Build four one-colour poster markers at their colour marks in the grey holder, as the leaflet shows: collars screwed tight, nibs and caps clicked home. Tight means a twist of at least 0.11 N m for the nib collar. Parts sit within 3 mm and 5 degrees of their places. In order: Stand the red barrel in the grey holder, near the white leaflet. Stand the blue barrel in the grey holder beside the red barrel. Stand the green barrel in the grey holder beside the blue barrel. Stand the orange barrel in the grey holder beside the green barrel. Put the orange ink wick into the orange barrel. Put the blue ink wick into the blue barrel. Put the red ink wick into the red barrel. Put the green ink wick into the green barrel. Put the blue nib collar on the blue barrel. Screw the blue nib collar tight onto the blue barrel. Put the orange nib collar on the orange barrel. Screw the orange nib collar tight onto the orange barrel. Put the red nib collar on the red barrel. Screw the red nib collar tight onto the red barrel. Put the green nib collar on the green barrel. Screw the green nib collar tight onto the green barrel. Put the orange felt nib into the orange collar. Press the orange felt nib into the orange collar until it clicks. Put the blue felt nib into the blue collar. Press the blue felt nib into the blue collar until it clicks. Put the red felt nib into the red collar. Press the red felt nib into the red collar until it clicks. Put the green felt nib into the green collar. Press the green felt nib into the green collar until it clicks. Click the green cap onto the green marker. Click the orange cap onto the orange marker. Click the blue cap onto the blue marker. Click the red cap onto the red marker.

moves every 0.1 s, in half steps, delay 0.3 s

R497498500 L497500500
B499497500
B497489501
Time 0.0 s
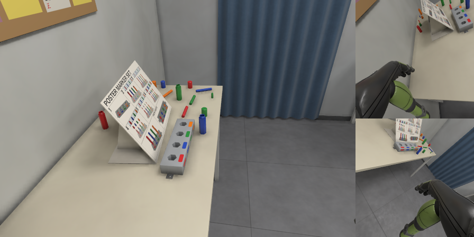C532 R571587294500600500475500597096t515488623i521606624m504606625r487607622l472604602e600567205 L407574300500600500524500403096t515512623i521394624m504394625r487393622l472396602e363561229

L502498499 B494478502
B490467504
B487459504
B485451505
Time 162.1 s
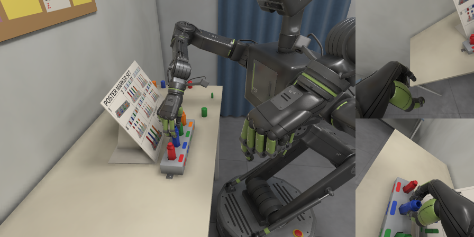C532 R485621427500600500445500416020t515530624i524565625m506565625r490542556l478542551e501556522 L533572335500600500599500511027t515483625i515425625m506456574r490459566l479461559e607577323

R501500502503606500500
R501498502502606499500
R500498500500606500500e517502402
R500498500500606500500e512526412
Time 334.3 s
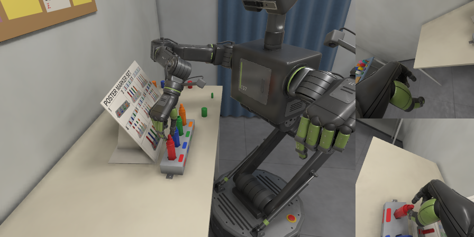C532 R480612409502600494434497425008t515531624i516563625m507543569r490540561l479540555e475567505 L557572336500600500593500536027t515483625i515425625m506456574r490459566l479461559e632577343

Rt500504500i500497500m500500504r500500503
hold
Ri500496500
Rt499503500i500496500
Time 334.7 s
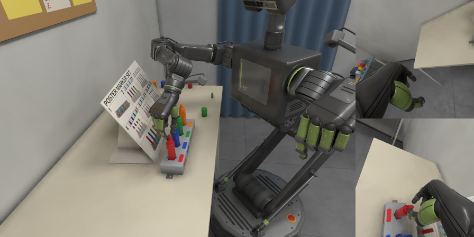C532 R480610409502600494434496425007t515531624i516563625m506543571r490540564l478539559e475566505 L557572336500600500593500536027t515483625i515425625m506456574r490459566l479461559e632577343

Rt499503500i500496500
Rt500503500i501496500
Rt500502500i500499500
Rt501503499i501497499
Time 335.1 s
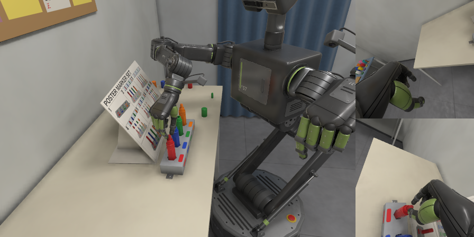C532 R480610409502600494434496425001t515535624i516559625m506543574r490540566l478539560e475566505 L557572336500600500593500536027t515483625i515425625m506456574r490459566l479461559e632577343

Rt501507497i501493497m500500497r500501498l501501498
Rt501510496i501489496r500500497
R501502502m500500497l501501497
R501508502t501510497m500500497r500500497
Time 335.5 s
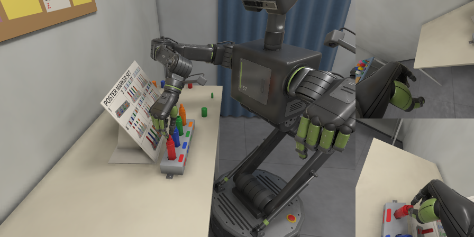C532 R480610409502600494434496425000t515536624i516558626m506543574r490540566l478539560e475566505 L557572336500600500593500536027t515483625i515425625m506456574r490459566l479461559e632577343

R500512503m500500497r500500497l500500498
R500518503m500500497l500500498
R500520503m500500497r500500497l500500498
hold
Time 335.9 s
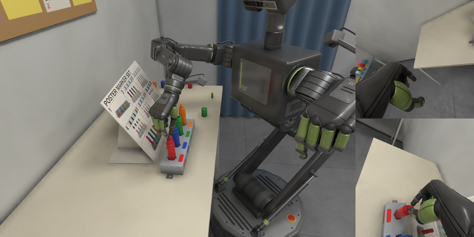C532 R480611409501600494434496425000t515537623i516556625m506544571r491540563l479540557e475567505 L557572336500600500593500536027t515483625i515425625m506456574r490459566l479461559e632577343

R500510503m500500497r499501497l500501498
R500498503502500499500
R500488503m500500497l500501498
R500478503r500501498l500501498
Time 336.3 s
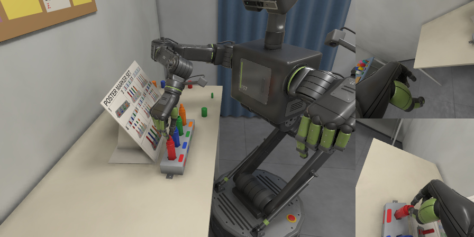C532 R480611409501600493434495425000t515537623i516556625m506544567r491540559l479540554e475567505 L557572337500600500593500536027t515483625i515425625m506456574r490459566l479461559e632577343

R500476503
R503486503m500501498r500501499
hold
hold
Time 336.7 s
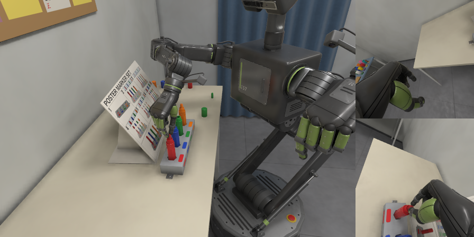C532 R480609409502600494434496425000t515537624i516556625m506544564r490541557l478541552e475566505 L557572336500600501593500536027t515483625i515425625m506456574r490459566l479461559e632577343

hold
R500506503
R500514503t501507498i501493498r500501500
R500514503t500502499i500498499
R500508503t500499500i500501500r500499500
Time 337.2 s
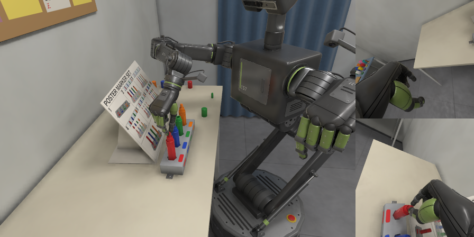C532 R481607409502600494434496425000t515537624i516556625m506545563r490542556l478542551e476565505 L557572336500600500593500536027t515483625i515425625m506456574r490459566l479461559e632577343

R500502503500502500500t500497500i500503500r500499500
Rt500495500i499505500
Rt500493500i499508500m500499505r500500503l501498502
R501494502500498500500m500499504r500499503l501497503
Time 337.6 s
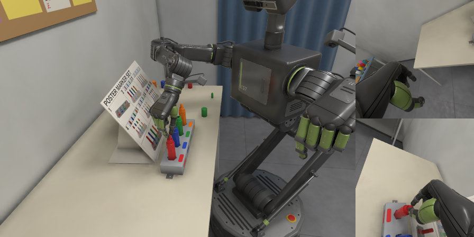C532 R480610409502600494434496425000t514536624i516557625m506545562r490542556l478542551e475567505 L557572336500600500593500536027t515483625i515425625m506456574r490459566l479461559e632577343

R501472502t501495500i500505500m500499508r500499507l500498505e504480502
R502452509500498500500m500500505l500499504
R504452539500490500500
R505464574501478502500m500500502r500500502l501500502
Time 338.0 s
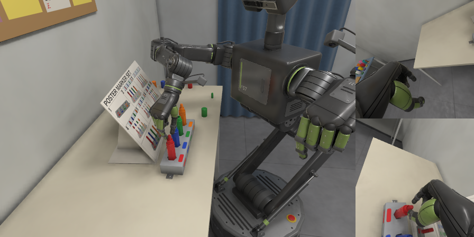C532 R480610409502600494434497425009t514530624i515564625m506544566r490541558l479540553e475567505 L557572336500600500593500536027t515483625i515425625m506456574r490459566l479461559e632577343

R505482597501474502500m500500502r500500502
R509494604501472502500m500500502r500500502l500500502
R509502604503472500500m500500502r500500502l500500502e510516606
R509506604503472500500m500500502
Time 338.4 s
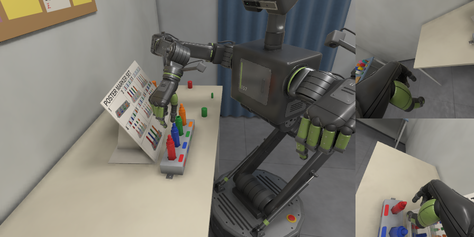C532 R481601417502600494441497420013t515527624i516567625m507544571r490540564l479539557e476563513 L557572336500600501593500536027t515483625i515425625m506456574r490459566l479461559e632577343

R508508603503474500500
R508512603503474500500
R509512604503472500500
R509514604503472500500
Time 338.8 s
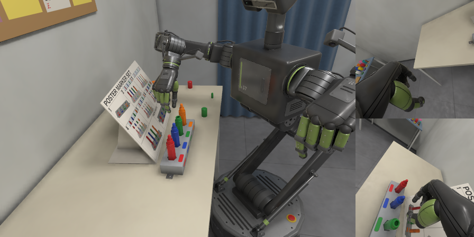C532 R483601439502600495458497409013t515527624i516567625m507543573r490540566l479539559e478567537 L557572336500600500593500536027t515483625i515425625m506456574r490459566l479461559e632577343

R509514604503472500500
R508516603504472499500
R508516603503472500500
R508516600503472500500
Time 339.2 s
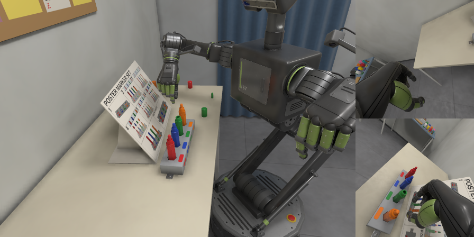C532 R486604461501600497477497403013t515527624i516567625m507543574r490540566l479539560e488574560 L557572336500600501593500536027t515483625i515425625m506456574r490459566l479461559e632577343

R508518603503472500500
R507520601503472500500
R507522599503472500500
R507522596503474500500e572512536
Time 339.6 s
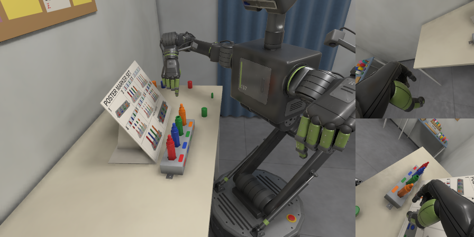C532 R488607484501600498498498400013t515527624i516567625m507543574r490540566l479539560e505579578 L557572337500600500593500536027t515483625i515425625m506456574r490459566l479461559e632577343

R505520581503478500500e556512526
R503518563503482500500e543508517
R500512534502490499500e520502509
hold
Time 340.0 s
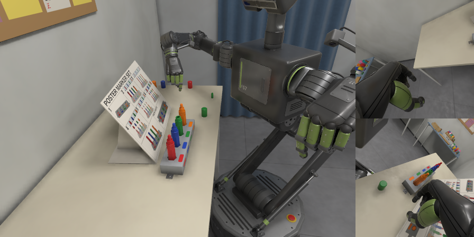C532 R491612505500600499518499402013t515527624i516567625m507543574r490540566l479539560e523582588 L557572337500600500593500536027t515483625i515425625m506456574r490459566l479461559e632577343

hold
hold
hold
R497500500
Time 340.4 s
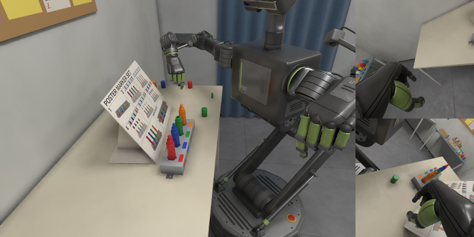C532 R492614514500600499526499403013t515527624i516567625m507543574r490540566l479539560e529583590 L557572337500600500593500536027t515483625i515425625m506456574r490459566l479461559e632577343

R496502498
hold
hold
hold
B499501496
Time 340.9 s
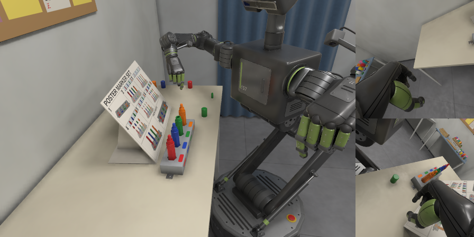C532 R491615514500600500526500403013t515527624i516567625m507543574r490540566l479539560e529583590 L557572337500600500593500536027t515483625i515425625m506456574r490459566l479461559e632577343

B498504486
B496508471
B494511456
B493515444
B492517437
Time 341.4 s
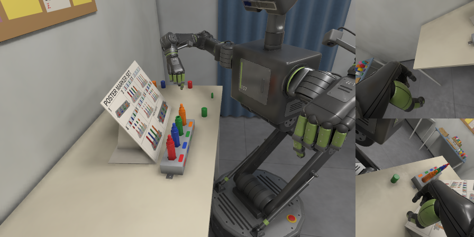C532 R493615515500600500524500403013t515527624i516567625m507543574r490540566l479539560e532583591 L555572337500600500594500534027t515483625i515425625m506456574r490459566l479461559e630577342

B491519431
B491519430
B491518433
B492516439
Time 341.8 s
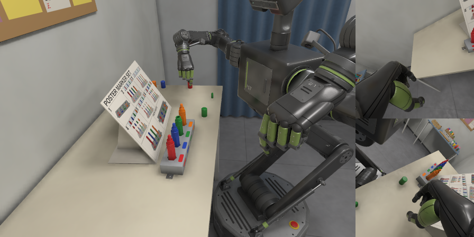C532 R506615525500600500508500400013t515527624i516567625m507543574r490540566l479539560e557583594 L540572339500600500598500519027t515483625i515425625m506456574r490459566l479461559e614577332

B493513449
B495510461
B497506477
B499502490
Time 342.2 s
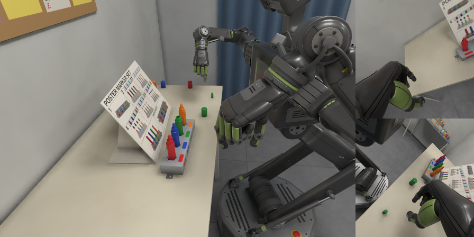C532 R526615534499600500488500401013t515527624i516567625m507543574r490540566l479539560e589583591 L522572345500600500600500499027t515483625i515425625m506456574r490459566l479461559e593577324

hold
hold
hold
hold
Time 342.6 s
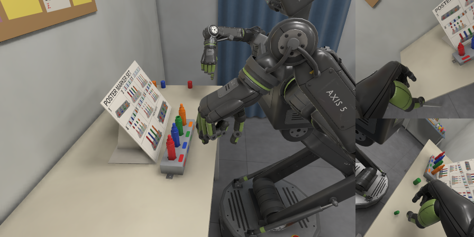C532 R534615537499600500480500402013t515527624i516567625m507543574r490540566l479539560e602583589 L514572349500600500600500490027t515483625i515425625m506456574r490459566l479461559e583577322

R499502498
R499524498
R502548499
R502560499
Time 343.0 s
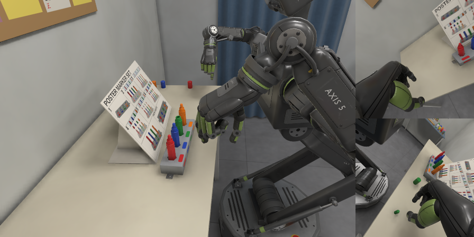C532 R534615537500600500480500402013t515527624i516567625m507543574r490540566l479539560e602583589 L514572349500600500600500491027t515483625i515425625m506456574r490459566l479461559e583577322

R499564498497498500500t500503501i500497501
R497566500
R497562500t500504500i500496500
R500552500t499505500i500493500
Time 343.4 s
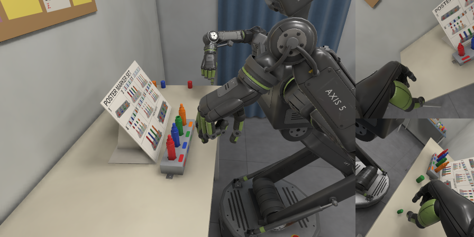C532 R534624537500600500480500402013t515527624i516567625m507543574r490540566l479539560e604582589 L514572349500600500600500491027t515483625i515425625m506456574r490459566l479461559e584577322

R500540500t499505500i500493500
R500522500t500504500
Rt500505500i501493500
Rt501502499i501496499
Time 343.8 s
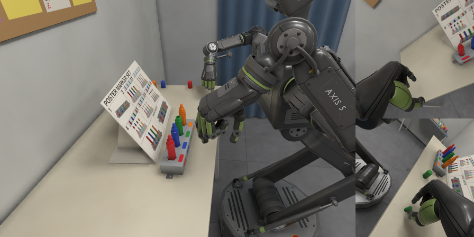C532 R534637537500600499481499402007t515531624i516562626m507543574r490540566l479539560e603582589 L514572349500600500600500491027t515483625i515425625m506456574r490459566l479461559e584577322

Rt500506498i501492497m500500499r500500499l500500499
Rt501510497i502489495m500500497r500500497l501500497
R497498500t501512496
R498482501t502514496i502489496m500500497r500500497
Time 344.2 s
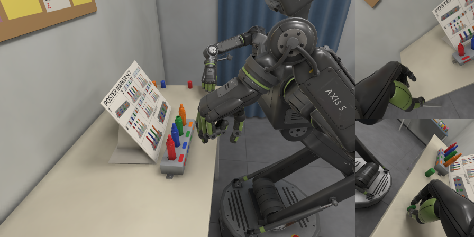C532 R535640537500600499481499402001t515534625i516557627m507543574r490540566l479539560e603582589 L514572349500600500600500491027t515483625i515425625m506456574r490459566l479461559e584577322

R497460500m500500497r500500497l501500497
R496436495t502508498i501492498m500500497
R494418487t502505499i501493498m500500497r500500497
R486412470502500499500t502506499i501492498m500500497l500501499
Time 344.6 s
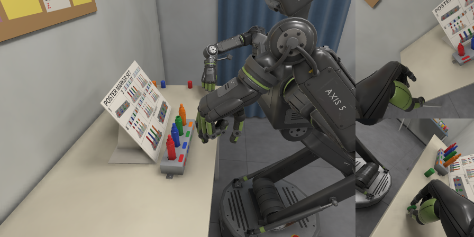C532 R534639537500600499481499402000t514535624i516556626m507544571r490540563l479539557e604582589 L514572349500600500600500491027t515483625i515425625m506456574r490459566l479461559e584577322

R477414454t501508498i501491497r499501498
R469422438t501510497i501490496m500501498l500501499
R464432429t502511497i502489496m500501498r500501498l500501498
R460444421t502510497i502491497m500501498r500501498
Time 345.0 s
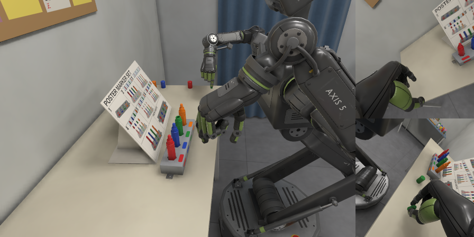C532 R533622533500600499481499402000t515535625i516556626m507544567r491540560l480539554e600582589 L514572349500600500600500491027t515483625i515425625m506456574r490459566l479461559e584577322

R458454415t502511497i502490497m500500498r500501498e391482482
R457462411t502512496i502488496m500500498l500501499
R456468409t502510497i501489496r500501498
R457474408t502509497i501490496
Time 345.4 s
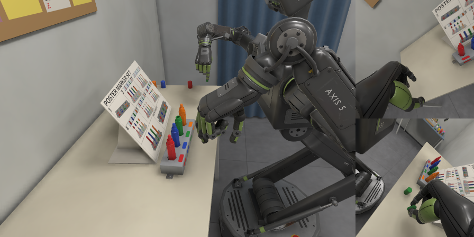C532 R525607518500600500481500402000t515535625i516556626m507545565r490541558l479541552e579581589 L514572349500600500600500491027t515483625i515425625m506456574r490459566l479461559e583577322

R456478407t502510497i501489496
R456484407t502512496i502488496
R455490405t502513496e416474434
R455494405i502487495r499501500e424472428
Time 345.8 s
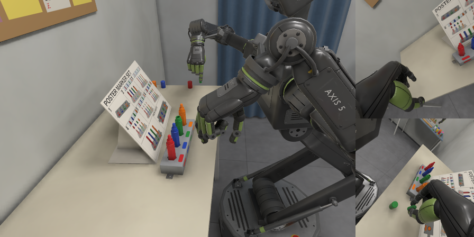C532 R515600498501600500481500402000t515535624i516556626m507545563r490542556l478542551e554575581 L514572349500600500600500491027t515483625i515425625m506456574r490459566l479461559e583577322

R456498407
R456502407
R454508408
R456514409
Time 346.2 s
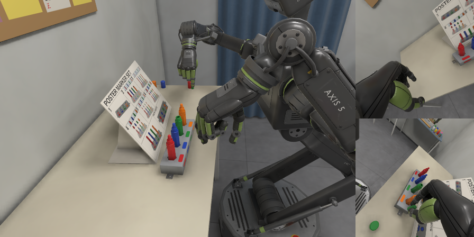C532 R504597477501600500481500402000t515535624i516556626m507545563r490543556l478542551e535570566 L514572349500600500600500491027t515483625i515425625m506456574r490459566l479461559e583577322

R458522412e459498422
R465526430
R473526449
R485518476
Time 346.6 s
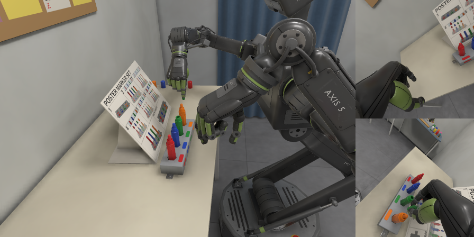C532 R494599456501600500481501402000t514535624i516555626m507545563r489543556l478542551e521568548 L514572349500600500600500491027t515483625i515425625m506456574r490459566l479461559e583577322

Rt503511497i502489497
R501498504t503510497i502491497
Rt502506498i501494498m500500501
Rm500500502r500499501l500499501
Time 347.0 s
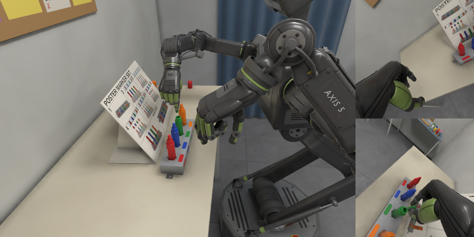C532 R488605444501600500481501402000t514535624i516555626m507545563r489543556l478542551e516569537 L514572349500600500600500491027t515483625i515425625m506456574r490459566l479461559e583577322

Rm500500503r500499502l500499502
hold
R503496503
hold
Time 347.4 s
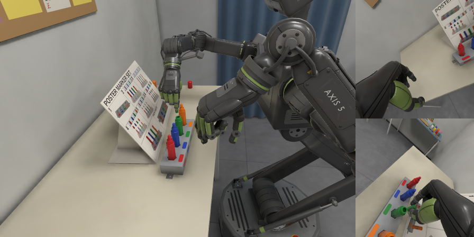C532 R488605444500600500481500402000t515535624i516556626m507545564r490542557l478541552e516569537 L514572349500600500600500491027t515483625i515425625m506456574r490459566l479461559e583577322

hold
R503498503
Ri501493498m500499501r500500501l501500501
R504504502498500501500
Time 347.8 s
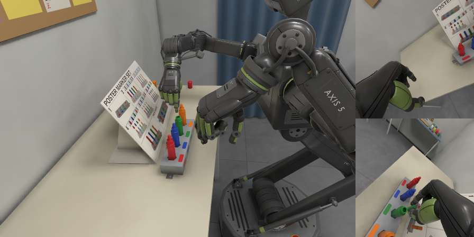C532 R488604444500600500481500402001t515535624i516556626m507545566r490542558l478541553e516569537 L514572349500600500600500491027t515483625i515425625m506456574r490459566l479461559e583577322

R507512499498500504500
R508518501498500504500
R507520502498500504500
R504518502
R501516502
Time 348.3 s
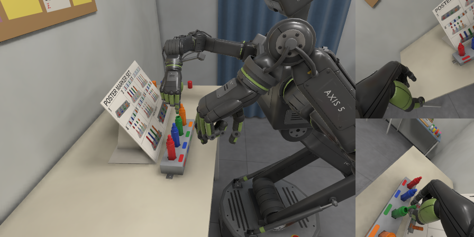C532 R488606444498600499481499402000t515535624i516556626m507544567r490542559l479541554e516570538 L514572349500600500600500491027t515483625i515425625m506456574r490459566l479461559e583577322

R500514503
R501516502
R501512502t501503499i501496499
Rt499500500i500499500
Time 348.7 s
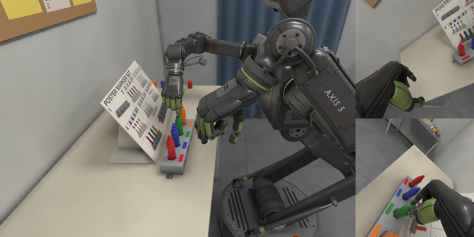C532 R489611444497600499481498402000t515535624i516556626m507544567r490542559l479541554e516572539 L514572349500600500600500491027t515483625i515425625m506456574r490459566l479461559e583577322

R501500502t500498500i500502500
Rt500496500i499504500
Rt501495500i499508499m500500502r500499502l500500501
Rt500495500r500500502l500498503
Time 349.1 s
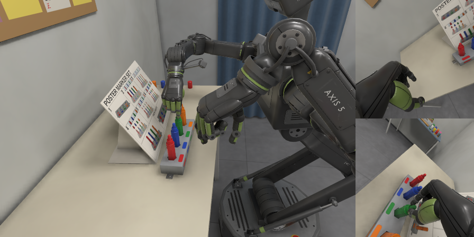C532 R489613444497600499481498402002t515534624i516557626m507544567r490542559l479541554e516573539 L514572349500600500600500491027t515483625i515425625m506456574r490459566l479461559e583577322

R503498503t500499500i500504499m500500502r500500502
Rt500501500i500501500m500500502r500500502l501499504
R500492503t500502500i500499500r500500502l501500502
R498482504m499500502r500500502l501500502
